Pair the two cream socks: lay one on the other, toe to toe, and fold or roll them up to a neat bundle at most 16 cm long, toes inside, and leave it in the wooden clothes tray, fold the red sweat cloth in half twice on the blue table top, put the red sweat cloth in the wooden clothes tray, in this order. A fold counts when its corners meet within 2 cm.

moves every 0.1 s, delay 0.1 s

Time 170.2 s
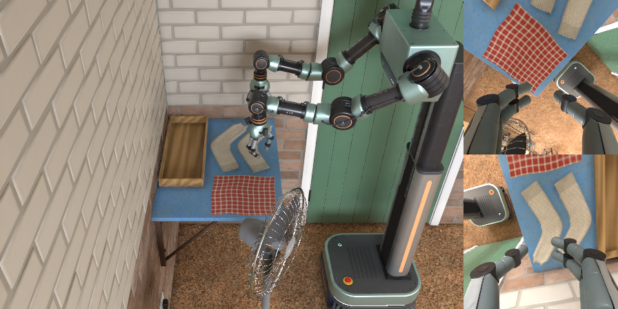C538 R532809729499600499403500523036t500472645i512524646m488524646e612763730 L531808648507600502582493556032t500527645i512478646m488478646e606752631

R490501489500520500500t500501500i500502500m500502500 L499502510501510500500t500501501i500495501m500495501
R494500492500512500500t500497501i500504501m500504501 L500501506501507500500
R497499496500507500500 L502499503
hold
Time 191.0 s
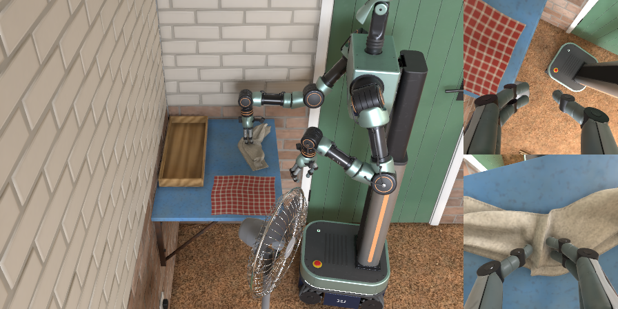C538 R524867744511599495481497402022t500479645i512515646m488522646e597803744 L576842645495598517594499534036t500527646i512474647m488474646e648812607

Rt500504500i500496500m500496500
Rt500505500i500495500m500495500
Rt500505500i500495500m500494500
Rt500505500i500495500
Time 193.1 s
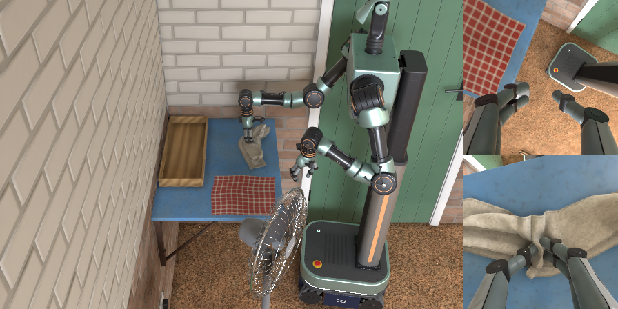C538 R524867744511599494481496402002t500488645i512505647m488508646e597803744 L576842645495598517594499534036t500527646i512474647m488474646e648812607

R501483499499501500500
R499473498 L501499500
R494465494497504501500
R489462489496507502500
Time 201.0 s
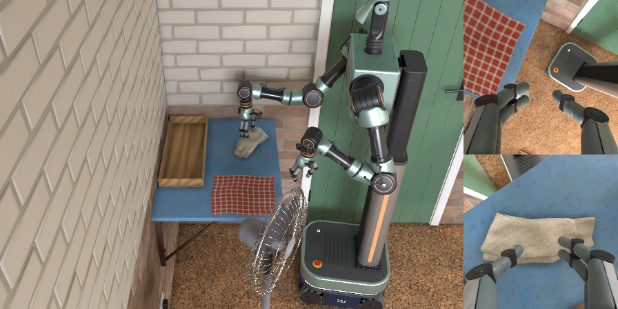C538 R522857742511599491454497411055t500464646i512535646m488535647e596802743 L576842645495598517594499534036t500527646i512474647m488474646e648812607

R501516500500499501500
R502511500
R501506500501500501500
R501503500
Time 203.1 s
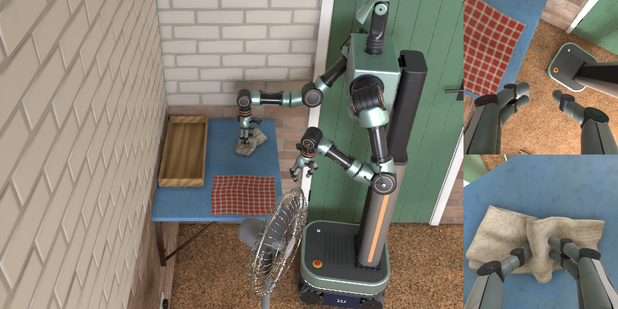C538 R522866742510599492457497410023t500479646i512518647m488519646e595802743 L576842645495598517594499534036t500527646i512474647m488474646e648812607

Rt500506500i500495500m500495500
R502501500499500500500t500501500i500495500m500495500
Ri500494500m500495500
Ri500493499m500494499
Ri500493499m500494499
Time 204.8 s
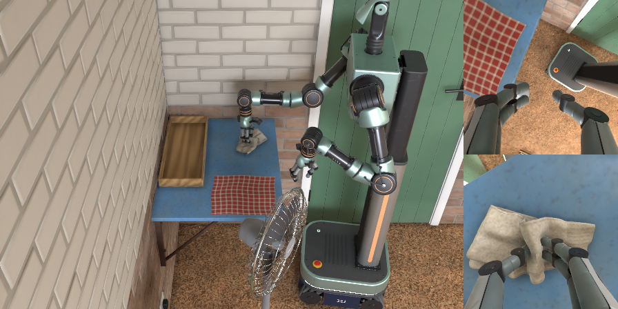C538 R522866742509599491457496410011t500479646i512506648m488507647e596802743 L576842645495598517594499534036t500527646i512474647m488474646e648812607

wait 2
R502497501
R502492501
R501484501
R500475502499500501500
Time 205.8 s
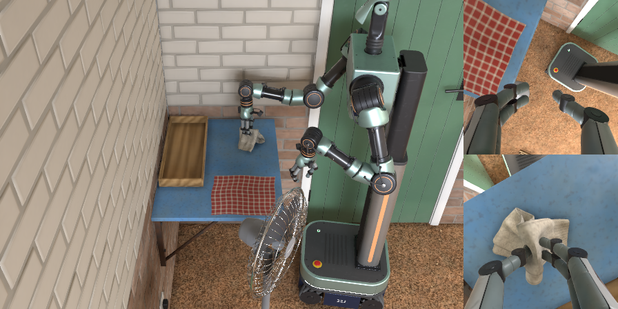C538 R522853744505599489457492410009t500480646i512505647m488506647e597804744 L576842645495598517594499534036t500527646i512474647m488474646e648812607

R497461521494502509500
R498462523494502510500
R497464525494502510500
R497470524494501509500
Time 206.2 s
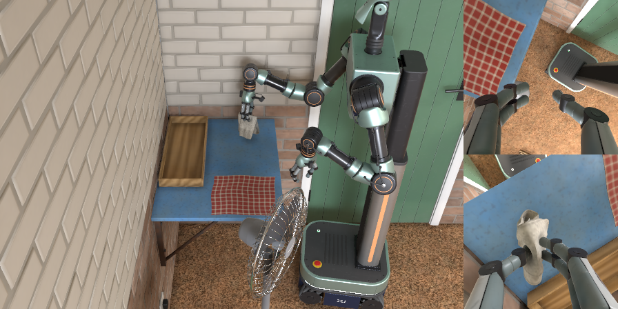C538 R520837752492598481456480413009t500480645i512505647m488506647e599805752 L576842645495598517594499534036t500527646i512474647m488474646e648812607

R497477519496501507500
R498485513497501505500
R500493506
hold
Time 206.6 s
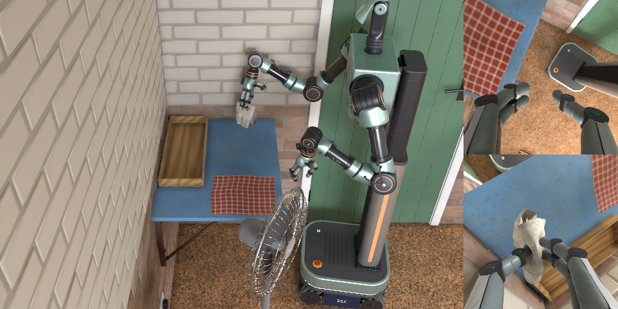C538 R518827760481595475457470415009t500480645i512505647m488507647e600805762 L576842645495598517594499534036t500527646i512474647m488474646e648812607

R501499500
hold
R501499500
B501500502
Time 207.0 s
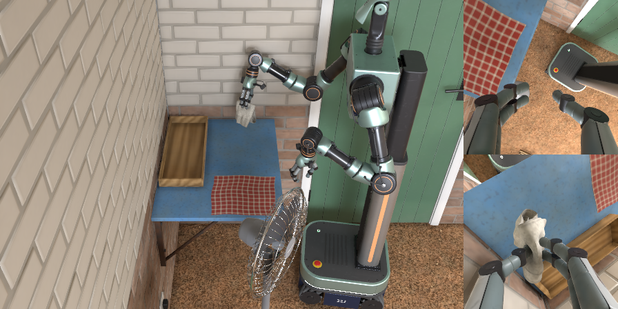C538 R518826760481595475457469415009t500480645i512505647m488507647e600805763 L576842645495598517594499534036t500527646i512474647m488474646e648812607

R501499500500500501500 B506499511
B515498526
B524498541
B530497554
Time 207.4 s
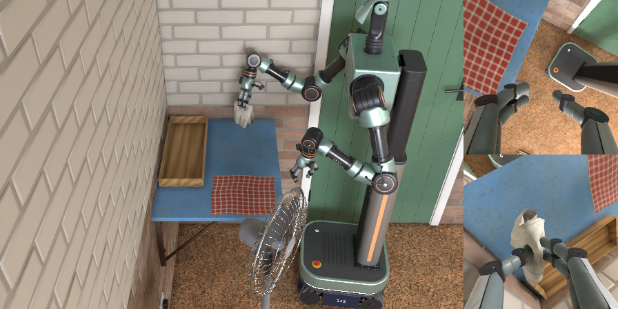C538 R514826756481595474461469414009t500480645i512505647m488507647e595805762 L576842643494598516593500537036t500527646i512474647m488474646e648812607

B535497563
B539497570
B540497572
B540497572
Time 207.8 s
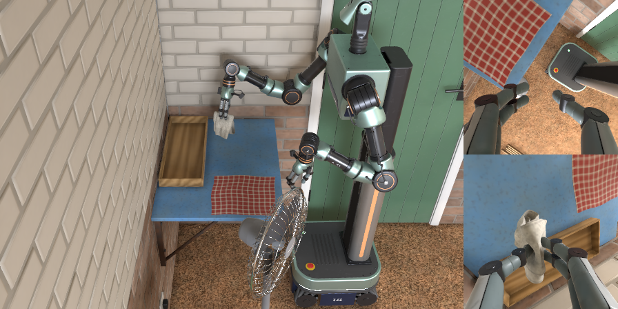C538 R489827734486595471476469408009t500480645i512505647m488506647e569805753 L570842634491598515585499553036t500527646i512474647m488474646e648812611

B537498566
B532498558
B526498548
B518498534
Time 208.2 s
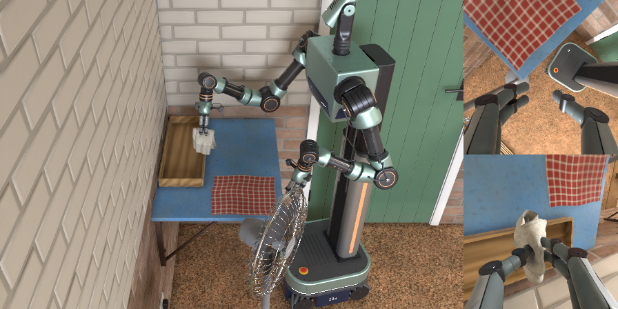C538 R468827703492595469495469405009t500480645i512505647m488506647e543805739 L567842621488598513572499569036t500527646i512474647m488474646e649812615

B510499519
hold
hold
hold
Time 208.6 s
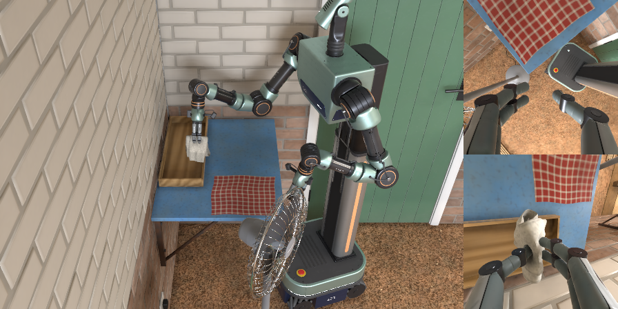C538 R462827692494595469501469405009t500480645i512505647m488506647e535805732 L567842617488598512567499574036t500527646i512474647m488474646e649812616

hold
hold
hold
hold
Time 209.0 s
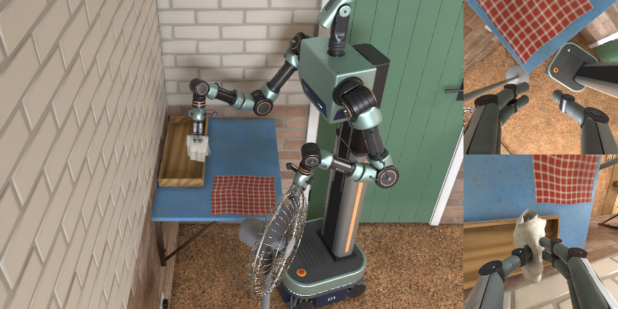C538 R463827692494595469501469405009t500480645i512505647m488506647e535805733 L567842617487598512568499574036t500527646i512474647m488474646e649812616

R499498505500500500500
R494498511501500499500
R485499520
R478500527502500498500
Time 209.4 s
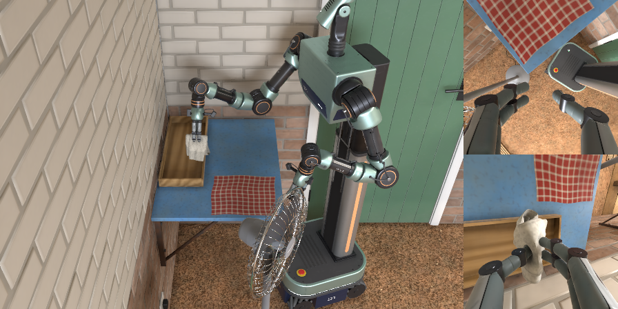C538 R461826694494595469501469405009t500480645i512505647m488506647e533804734 L567842617487598512568499574036t500527646i512474647m488474646e649812616

R475499532503500498500
R475499533502500498500
R476501532501500498500
R479505528500500498500
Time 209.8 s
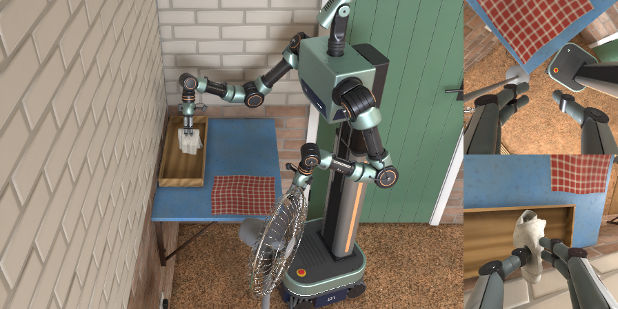C538 R451827707498596472500472404008t500480645i512505647m488506647e525798742 L567842617487598512568499574036t500527646i512474647m488474646e649812616

R486514521497500498500
R492522517494500499500
R498525515491500500500
R501525517489500501500
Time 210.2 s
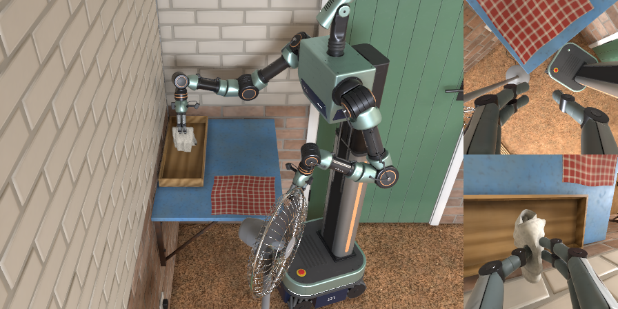C538 R444833716501595468499468405008t500480645i512505647m488506647e521793748 L567842617487598512568499574036t500527646i512474647m488474646e649812616

R502522522489500502500
R501516525491501502500
R502512529494501501500
R502509530497500500500
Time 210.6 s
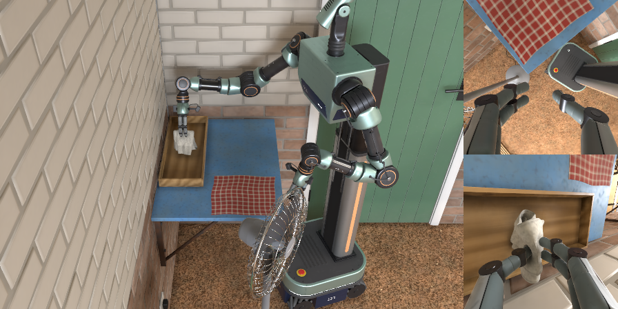C538 R444842725499589455499455411008t500481645i512505647m488506647e524795758 L567842617487598512568499574036t500527646i512474647m488474646e649812616

R501509531
R501509529
R501511528501500500500
R502513527502500499500
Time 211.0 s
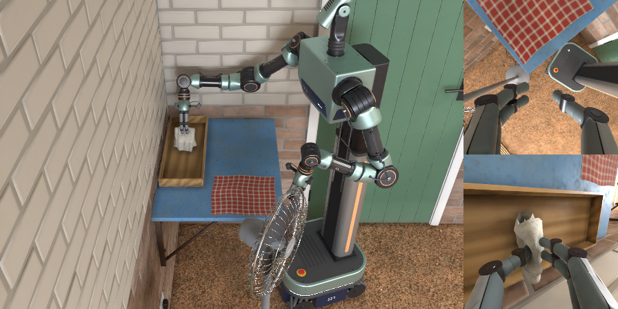C538 R444847738499588452499452412008t500481645i512505647m488506647e524793766 L567842617488598512568499574036t500527646i512474647m488474646e649812616

R502514526503499499500
R501515524504499499500
R501514523506500500500
R501512522507500500500
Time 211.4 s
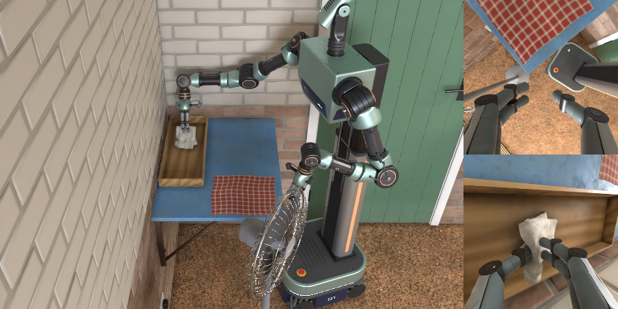C538 R444853749501590455499455410008t500481645i512505647m488506647e522790768 L567842617487598512568499574036t500527646i512474647m488474646e649812616

R502511521508500501500
R502508520510500501500
R502507518510500501500
R501506516509500501500
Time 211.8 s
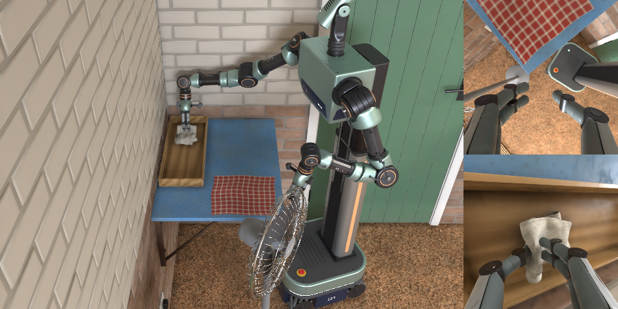C538 R444859759501594466499466406008t500480645i512505647m488506647e522789768 L567842617487598512568499574036t500527646i512474647m488474646e649812616

R501505512507500501500
R501502508505500501500
hold
hold
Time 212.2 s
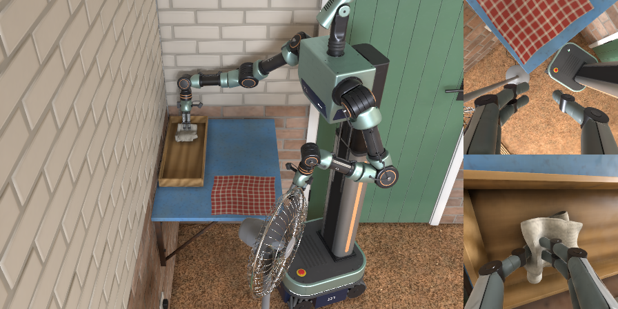C538 R444861764499597476499476403008t500480646i512505647m488506646e523790769 L567842617488598512568499574036t500527646i512474647m488474646e649812616

R502500500
hold
R501499500
hold
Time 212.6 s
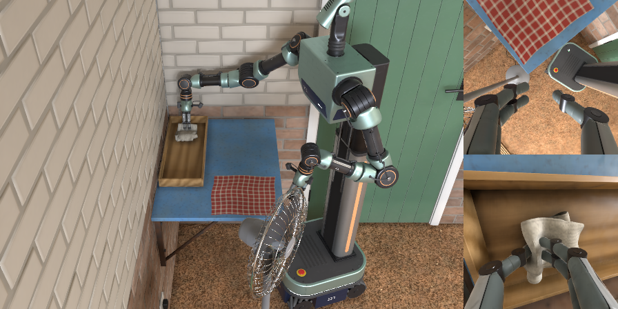C538 R445861764499597476499476403008t500480646i512505647m488506646e523790769 L567842617488598512568499574036t500527646i512474647m488474646e649812616

Rt500515495i500489495m500491496 Lt500499500i500501500m500501500
Rt500505497i500503498m500504499
R501498500t500491500i500520500m500521501
R501496500t500484500i500525500m500528500 L501499500501500500500
R501495499t500482500i500526500m500527500
R501495499m500515500
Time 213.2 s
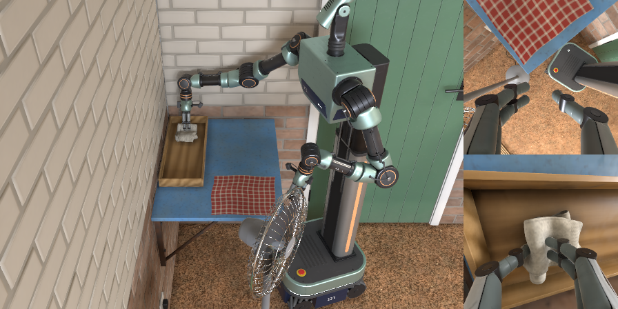C538 R444861765499597476499476403030t500473645i512519647m488521647e523790769 L567842617488598513568499574035t500526646i512475647m488475646e649812615

R501495499t500496500m500506500 L502500499501500500500
R502495500i500503500
R502494500 L501500500501500501500
R501491500t500501500
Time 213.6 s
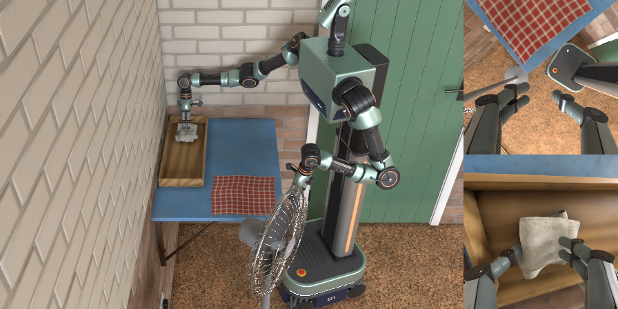C538 R444859764499597477499477403056t500462645i512536647m488536647e523790769 L567842617488598514568498574035t500526646i512475647m488475646e649811613

R501484499 L501499500501500502500
R502475499501501500500 L501499500502500502500
R503469494501502500500 L497499500502501503500
R504472484501506498500 L487500500501502504500
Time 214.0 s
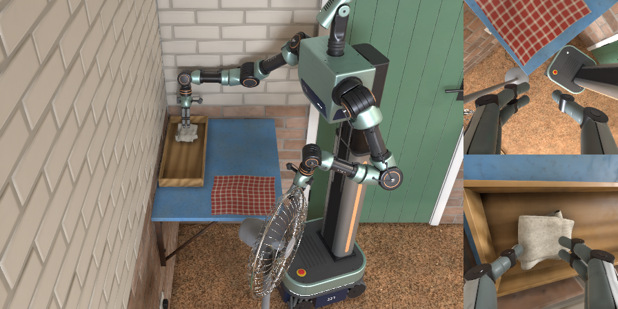C538 R445853764499597477499477403056t500463645i512536647m488536647e524790771 L567842617486598515568498574035t500526646i512475647m488475646e651809609

R507479471502511496500 L475501500500504504500
R510489456503516495500 L461501501499507504500
R512497447503519495500 L453500501499508504500
R512499443503520495500 L449500502499509503500
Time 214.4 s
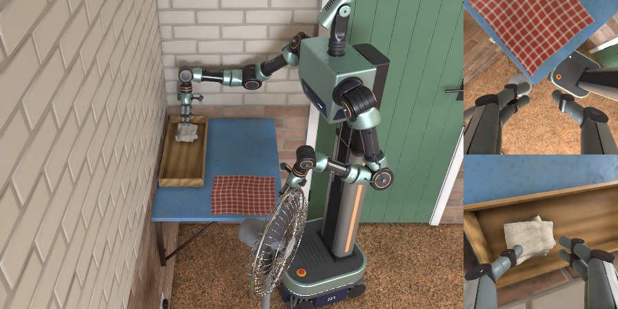C538 R447844753500598480483481403056t500463645i512536647m488536647e526794768 L557842617481597517572502569035t500526646i512475647m488475646e640816618

R514498441504521494500 L448500502499509503500
R514498443504522495500 L450500502499509503500
R514498443504522495500 L450500502499509502500
R514499443504522496500 L449500502500509500500
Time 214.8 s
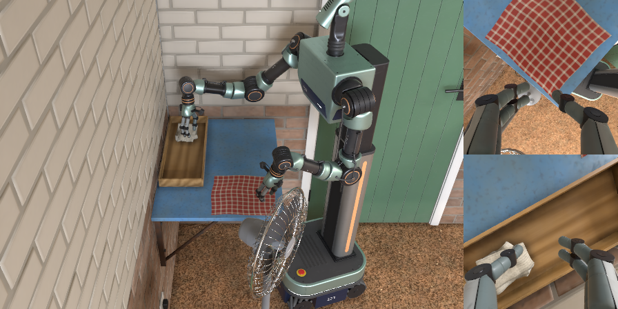C538 R452844728502599486453488413056t500463645i512536647m488536647e528800752 L534843618480596519581506559035t500526646i512475647m488475646e615820630

R513499442504522496500 L448500502500509498500
R513499442504521496500 L448501502499509497500
R513498442505521496500 L448500502497509496500
R514499443505522497500 L448500502495509495500
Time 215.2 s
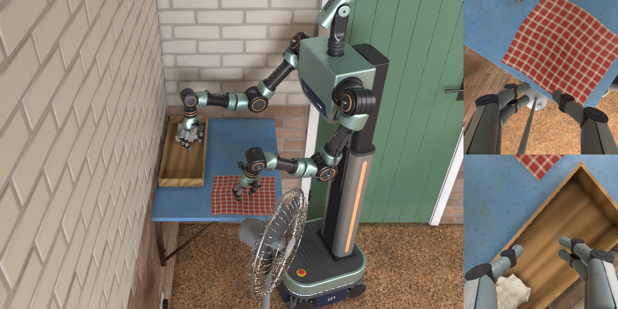C538 R458844704504599491427497432056t500463645i512536647m488536647e530802732 L512843620485597521588503547034t500526646i512475647m488475646e590816632

R513499445504521498500 L451499503494509495500
R513499448504519498500 L454499503494508495500
R512498453504517498500 L459500503492507495500
R509498465503513499500 L470500502491505495500
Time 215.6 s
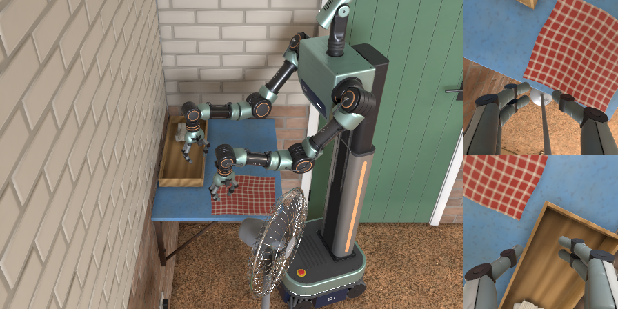C538 R463844680507600496410504457056t500463645i512536647m488536647e532797713 L490844620496599515594498535034t500526646i512475647m488475646e568803631

R506499478502508500500 L481499502491504496500
R504499491500504500500 L492499502494502498500
hold
hold
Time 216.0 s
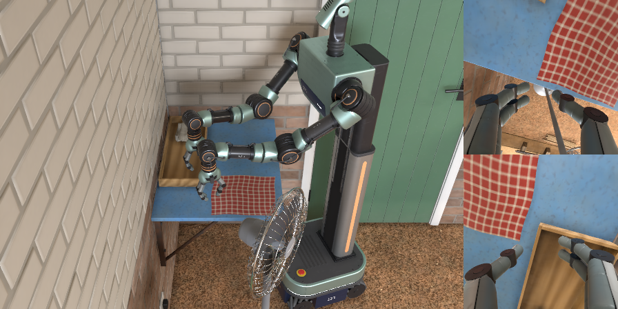C538 R465844669507600499405507471056t500463645i512536647m488536647e532792706 L480844621504600503596495529034t500526646i512475647m488475646e557793632

hold
R501499500
hold
R501499500 L502499500
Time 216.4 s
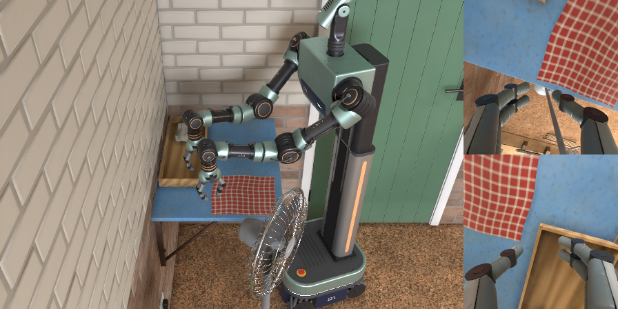C538 R465844669508600498405507471056t500463645i512536647m488536647e532793706 L480844621503600503596496529034t500526646i512475647m488475646e557793632

hold
hold
hold
B497503498
R501499500 B491510491
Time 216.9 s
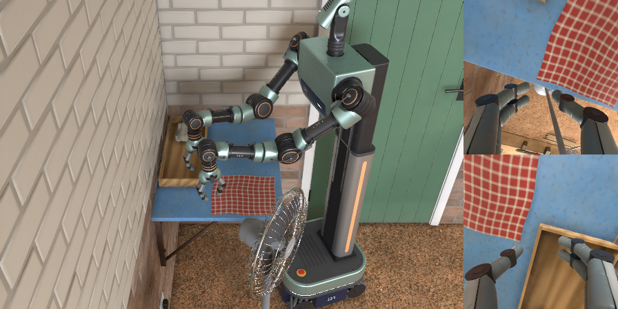C538 R465844669508600498405507471056t500463645i512536647m488536647e532792706 L480844621503600503596496529034t500526646i512475647m488475646e557793632

B483520481
B476530472
B469539465
L505498497 B464545460
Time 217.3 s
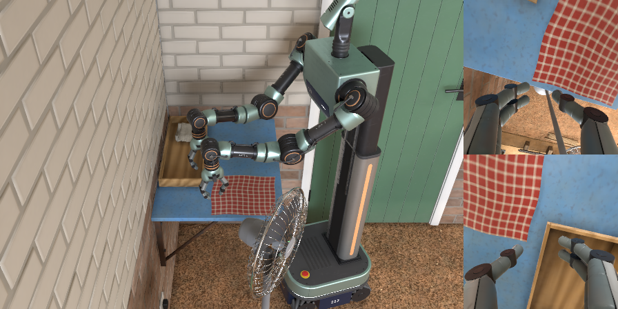C538 R472845672508600497403507475056t500463645i512536647m488536647e542793705 L484844623504600503597496524034t500526646i512475647m488475646e563794630

B461549456
B461551454
B462550454
B464546458
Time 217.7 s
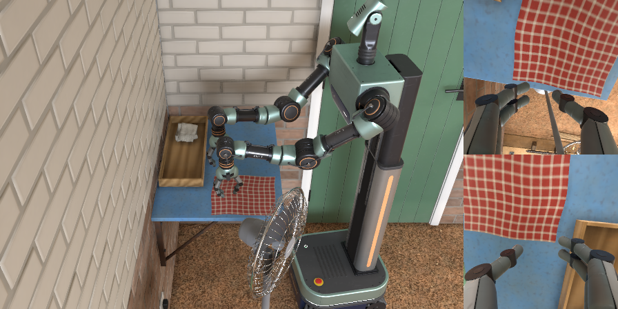C538 R493844675507600497401506488056t500463645i512536647m488536647e565792699 L499844625504600502599496512034t500526646i512475647m488475646e576794622

B467541463
B473534469
B480525476
B488515486
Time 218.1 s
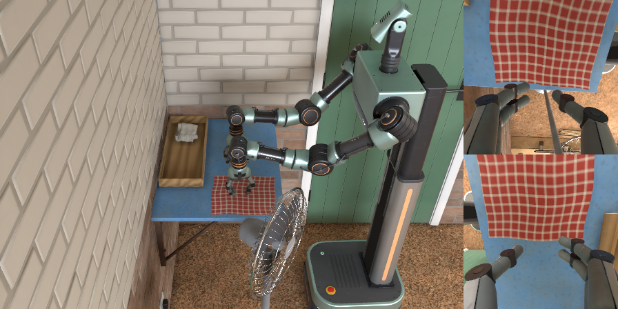C538 R510844675506600496400506499056t500463645i512536647m488536647e584792692 L511844624504600502600496501034t500526646i512475647m488475646e587793614

hold
hold
hold
hold
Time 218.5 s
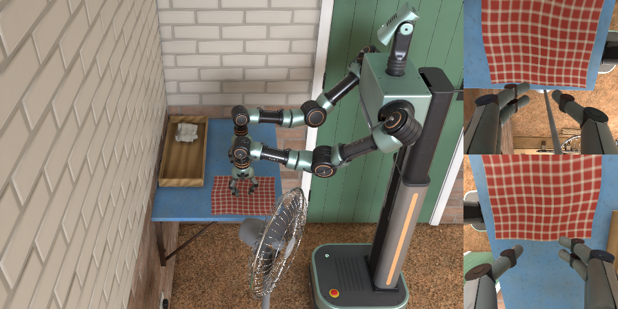C538 R513844675507600496400507502056t500463645i512536647m488536647e588792690 L513844625504600502600496498034t500526646i512475647m488475646e589793612

R504497498
hold
hold
hold
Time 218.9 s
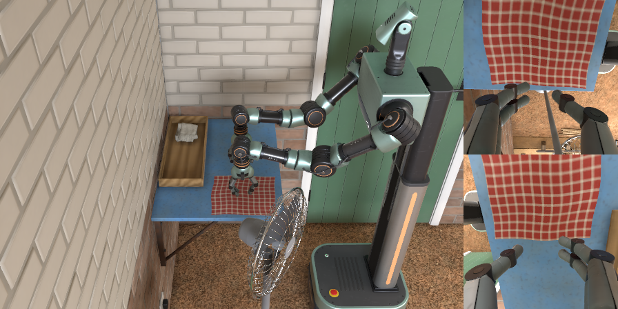C538 R514844675506600496400506502056t500463645i512536647m488536647e589792690 L513844625504600502600496498034t500526646i512475647m488475646e589794612

hold
hold
R501506500500500501500t500506500i500494500m500494500 L500506500499500501500
R500514500501500502500t500502500i500499500m500499500 L499514500499500503500
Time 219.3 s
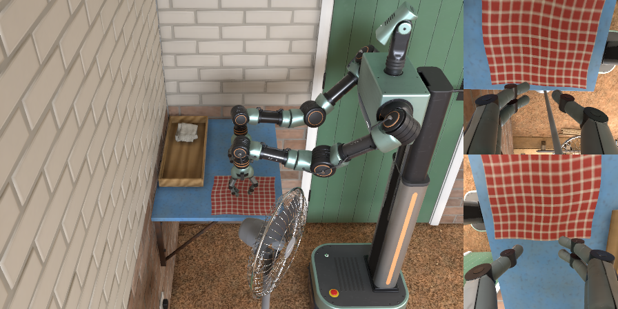C538 R513844675507600496400507502056t500463645i512536647m488536647e589792690 L513844625504600502600496498034t500526646i512475647m488475646e589793612

R500525501502500504500t500505499i500496499m500496499 L499524500499500503500
R500531501503500504500t500503500i500497500m500496500 L498531500499501503500
R500527500503500504500t500505500i500495500m500495500 L499528500
R500517500i500495500m500495500 L500517500
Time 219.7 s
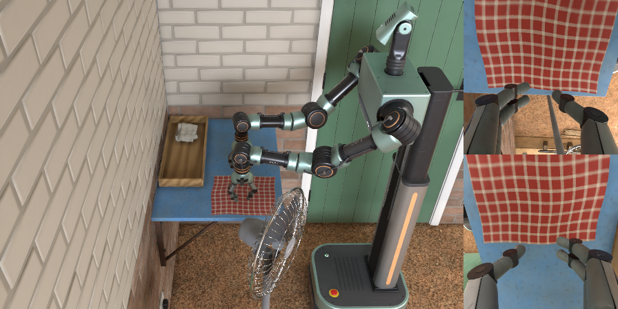C538 R513854676503600498400503502047t500468645i512532646m488532646e590794690 L512854625501600500600499498034t500526646i512475647m488475646e590794612

R502508500t500505500i500495500m500495500 L501507500
Ri500497500m500497500
Rt500509498i500493499m500493499
Rt500502500i500498500m500498500
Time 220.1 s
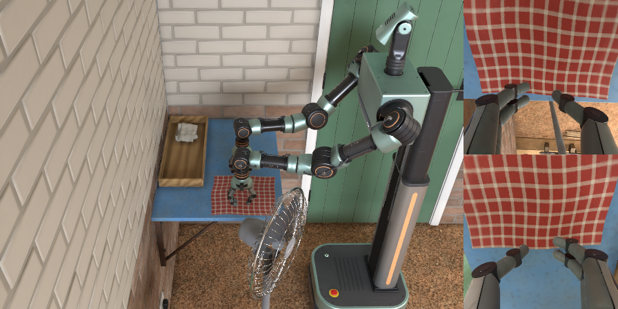C538 R513859676500600500400500502036t500473645i512527646m488526647e591795690 L511859625500600500600500497034t500526646i512475647m488475646e590794611

Rt500499500
Rm500502500
R501499500i500501500 L502500500
R501503500m500501500 L502503500
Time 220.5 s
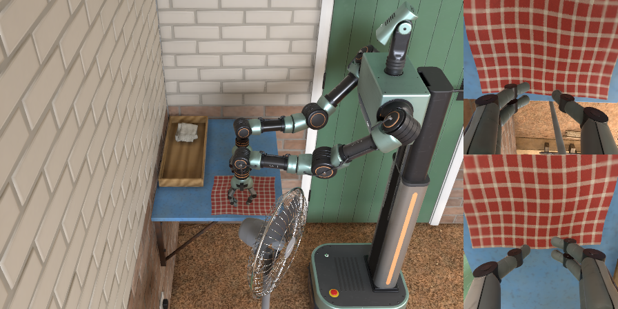C538 R513859676500600500400500502033t500475645i512524646m488524646e591795690 L511859625500600500600500497034t500526646i512475647m488475646e590794611

R501508500 L502508500
R501514500500501501500 L501514499
R501517499 L501517499500499501500
R502515499 L501514499
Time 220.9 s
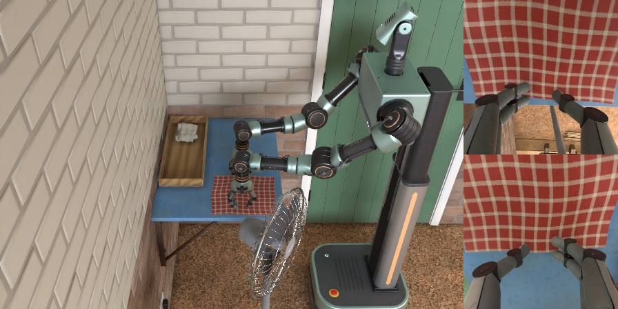C538 R512864676500600500400500503034t500474645i512525646m488525646e591795690 L511864625500600500600500497034t500526646i512475647m488475646e590794611

R502509500 L501509499
R502505500 L501505500
R501502500 L501502500
L502501500
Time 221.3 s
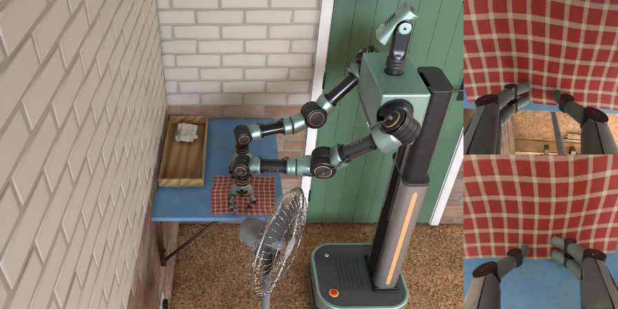C538 R512868675499600500400499503034t500474645i512525646m488525646e590794691 L511868625499600500600501498034t500526646i512475647m488475646e589793610

R501501500
Rt500500501
hold
Rt500503501i500497501m500497501 Lt500496500i500504500m500504500
R502501500t500505500i500496500m500496500 L502502500t500495500i500505500
Rt500505500i500495500m500496500 Lt500495500i500505500m500504500
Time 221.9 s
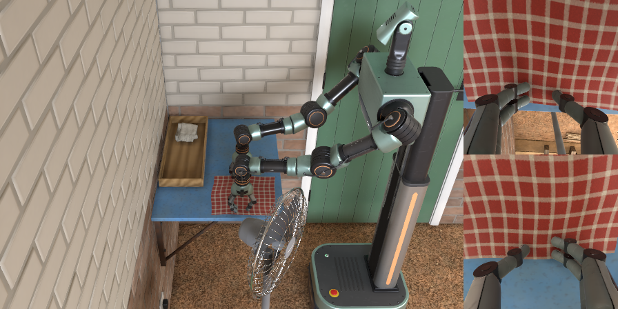C538 R512868675499600500400499503033t500474646i512524646m488524646e589794691 L511868625499600500600501498033t500526646i512475647m488475646e588793610

Rt500506500i500495500m500495500 Lt500495500i500505500m500504500
Rt500505500i500495500 Lt500495500i500505500m500504500
Rt500505500i500495500m500496500 Lt500495500i500505500m500504500
Rt500505500i500495500m500495500 Lt500495500i500505500m500504500
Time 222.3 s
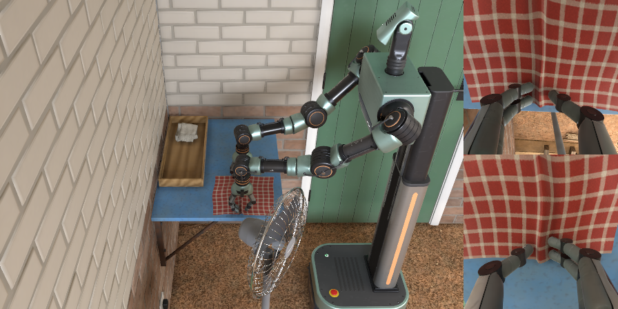C538 R513868675499600500400499503022t500480646i512519647m488519646e590794691 L511868625499600500600501498022t500520645i512481647m488480646e588793610

Rt500505500i500495500 Lt500495500i500505500m500504500
Rt500505500i500495500m500496500 Lt500496500i500505500m500504500
Rt500505500i500495500m500496500 Lt500496500i500505500m500504500
Rt500505500i500495500m500496500 Lt500496500i500505500m500504500
